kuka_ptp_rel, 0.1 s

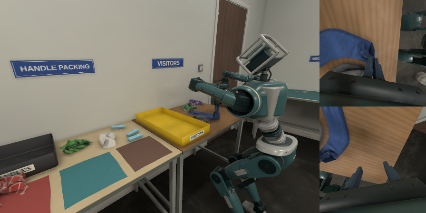R joints 99 59 -81 109 -80 103 21, 420 -269 952, 1 0 -100, 51 -86 0, 61. L joints 103 7 -102 101 -70 80 -19, 335 -38 858, -14 5 -99, -93 33 15, 4. Torso joints 281. Base. Camera -289 1059 1287, 76 -58 -30, -61 -79 -2

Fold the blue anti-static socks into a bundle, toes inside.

L: PTP_REL {A1 -0.74, A2 -1.77, A3 0.16, A4 -5.00, A5 1.77, A6 2.47, A7 -2.70}
L: GRIP(0.0)
